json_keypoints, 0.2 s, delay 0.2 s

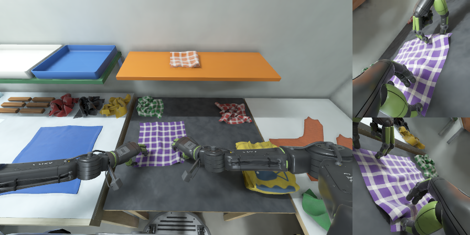R 397 -8 22, 21 17 -96, 72 64 27, 36, tips 15 23 124, 24 74 125, 7 74 125, -10 40 66, -21 39 59. L 364 173 22, 18 -14 -97, -75 62 -23, 40, tips 15 -19 124, 24 -74 125, 6 -74 125, -10 -40 66, -22 -39 60. Base. Camera 100 3 610, 66 1 -75, 2 -100 0
{"right": {"points": [372.1, -29.3, 137.2, 377.0, -26.3, 14.1, 417.0, 9.3, 29.2], "thumb": [15.0, 23.5, 124.0], "index": [24.1, 73.9, 125.4], "middle": [6.5, 74.3, 125.2], "ring": [-9.9, 40.5, 65.7], "little": [-21.2, 38.8, 59.2]}, "left": {"points": [342.3, 190.5, 138.6, 342.0, 191.9, 14.9, 386.9, 154.5, 29.0], "thumb": [15.1, -19.0, 124.2], "index": [23.5, -74.4, 125.1], "middle": [6.5, -73.9, 125.2], "ring": [-10.1, -40.4, 66.4], "little": [-21.6, -39.1, 60.1]}, "base": [0.0, 0.0, 0.000]}

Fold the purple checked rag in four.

{"right": {"points": [348.2, -53.8, 134.5, 348.4, -55.2, 10.3, 395.5, -13.8, 26.7], "thumb": [15.4, 13.8, 125.0], "middle": [6.5, 74.5, 125.3], "ring": [-9.9, 40.4, 65.9], "little": [-21.0, 38.8, 59.2]}, "left": {"points": [341.5, 190.5, 136.4, 340.6, 192.5, 12.4, 387.2, 153.7, 27.2], "thumb": [15.7, -17.1, 124.4], "index": [24.3, -74.5, 125.1], "middle": [6.5, -74.3, 125.9], "ring": [-10.1, -40.4, 66.6], "little": [-20.7, -39.4, 59.8]}}
